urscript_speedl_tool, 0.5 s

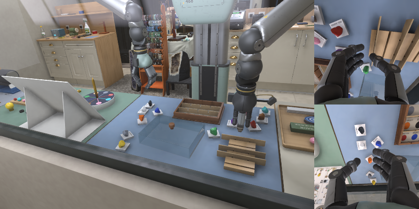R -93 347 916, -1 100 -1, 91 1 -41, 30, tips 0 -24 145, 23 23 147, 0 23 147, -23 23 147. L 272 441 642, 3 99 11, -41 11 -91, 13, tips 0 16 145, 23 -15 147, 0 -14 146, -23 -15 147. Base. Camera 1310, -4 45 89, 100 9 0

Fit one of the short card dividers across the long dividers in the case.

speedl(in_tool([0.000, 0.000, 0.000, 0.00, 0.00, 0.00]), a=5) # right
rq_move(194) # right
set_thumb([0.000, 0.000, 0.000]) # right
set_index([0.000, 0.000, 0.000]) # right
set_middle([0.000, 0.000, 0.000]) # right
set_ring([0.000, 0.000, 0.000]) # right
speedl(in_tool([0.042, 0.035, -0.005, -0.01, 0.02, 0.02]), a=5) # left
rq_move(229) # left
set_thumb([0.000, 0.000, 0.000]) # left
set_index([0.000, 0.000, 0.000]) # left
set_middle([0.000, 0.000, 0.000]) # left
set_ring([0.000, 0.000, 0.000]) # left
set_base([0.000, 0.000, 0.000])
